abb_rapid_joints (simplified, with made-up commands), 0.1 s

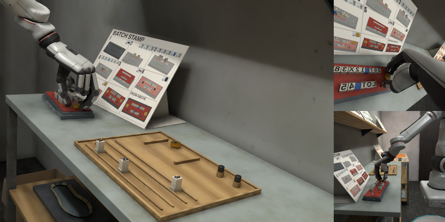R joints -23 -10 135 -63 52 78, 493 67 51, 2 -1 -100, 81 -59 2, 29, tips 24 41 177, 34 91 178, 9 91 178, -14 57 94, -30 56 84. Torso joints 365. Base. Camera 15 -1037 388, 58 76 -27, 81 -58 12
MoveAbsJ [-23.1,-10.3,135.0,-62.7,52.5,78.1], v10, fine, tool0;
g_MoveTo 28.8;
Set_thumb [23.9,40.7,176.9];
Set_index [33.8,90.8,177.7];
Set_middle [9.2,90.8,177.6];
Set_ring [-13.8,57.5,93.6];
Set_little [-30.0,55.6,84.1];
Set_torso [365.1];
Set_base [0.0,0.0,0.0];

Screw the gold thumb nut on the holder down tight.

MoveAbsJ [-18.1,-14.7,139.1,-56.5,37.9,64.9], v300, fine, tool0;
g_MoveTo 28.7;
Set_thumb [21.1,41.2,177.0];
Set_middle [9.2,90.7,177.7];
Set_ring [-13.8,57.4,93.4];
Set_little [-29.7,55.7,83.6];
Set_base [-0.1,0.1,0.0];
